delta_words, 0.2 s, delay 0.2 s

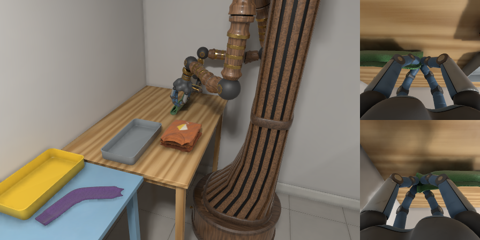R 90 695 1791, -25 96 9, -88 -19 -44, 14, tips 0 -17 177, 16 -2 177, -1 17 178, -15 -1 176. L -1 695 1539, -26 96 9, 40 19 -90, 13, tips 0 15 177, 15 2 177, -1 -17 177, -13 0 176. Base. Camera 1580, 1 47 88, 100 -2 0

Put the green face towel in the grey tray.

R left 19 up 32 away 3 tipnear 1 tipright 1 close 14t500502499i495501497m501495497r501501499 L left 18 up 33 away 1 tipright 1 close 13t500499500i496498498m501504498r502500499 B500500500
